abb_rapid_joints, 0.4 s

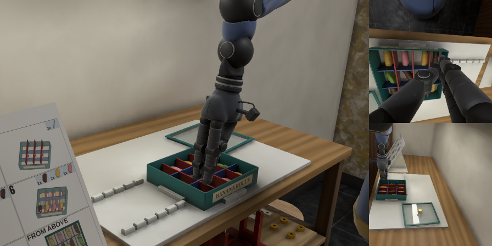R joints 98 30 -109 128 -64 -6 96, 551 -19 93, 0 18 -98, 0 98 18, 0, tips 0 24 175, 15 29 192, -15 28 192. Torso joints 659. Base. Camera -30 718 533, 63 -69 -34, -72 -69 5
MoveAbsJ [97.7,30.2,-109.3,128.2,-63.9,-5.5,95.5], vmax, fine, tool0;
g_MoveTo 0.0;
Set_thumb [0.0,24.1,174.8];
Set_index [15.2,28.7,191.7];
Set_middle [-15.2,28.2,191.5];
Set_torso [658.9];
Set_base [0.0,0.0,0.0];

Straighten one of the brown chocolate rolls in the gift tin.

MoveAbsJ [96.8,30.9,-109.4,126.1,-63.6,-1.8,93.4], vmax, fine, tool0;
Set_thumb [0.0,44.7,155.5];
Set_index [15.2,14.7,189.6];
Set_middle [-15.2,20.2,190.5];
